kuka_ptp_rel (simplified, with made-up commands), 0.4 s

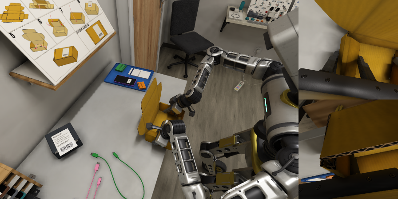R joints 81 25 -103 107 -138 76 -86, 486 -56 24, 56 -1 -83, 1 100 0, 9. L joints 53 42 -60 110 -127 82 -124, 480 138 41, 36 -18 -92, -7 -98 16, 51. Torso joints 383. Base. Camera 410 526 770, 20 -63 -75, -94 -35 5

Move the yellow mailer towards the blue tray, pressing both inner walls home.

R: GRIP(0.0)
L: PTP_REL {A1 -1.42, A2 -2.30, A3 -6.38, A4 3.67, A5 -19.43, A6 1.86, A7 8.62}
L: GRIP(50.5)
